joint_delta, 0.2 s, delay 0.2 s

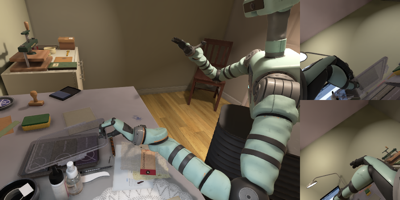R joints 45 43 -12 123 -86 23 -141, 490 -56 339, -21 97 14, 91 14 39, 81, tips 13 -10 103, 18 89 104, 3 90 105. L joints 13 54 -6 108 -36 -64 120, 583 486 111, 81 44 -40, -30 -27 -91, 0, tips 11 -20 106, 16 -28 88, 5 -30 84. Torso joints 127. Camera 276 802 480, 34 -80 -49, -90 -43 8

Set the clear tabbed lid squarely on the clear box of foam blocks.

L490493501490476528538500t503472492i499510489m500506495
